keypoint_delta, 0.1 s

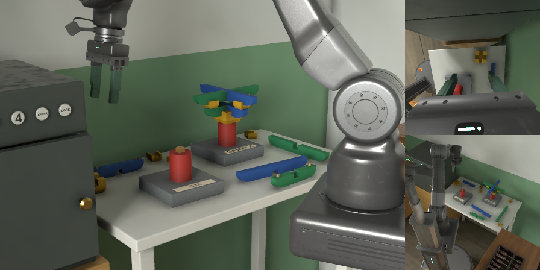R -227 287 1297, -11 99 -10, -64 0 77, 72. Base. Camera 1310, 0 28 96, 100 1 0

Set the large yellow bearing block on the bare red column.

R499510520466493480477493489 B500500500
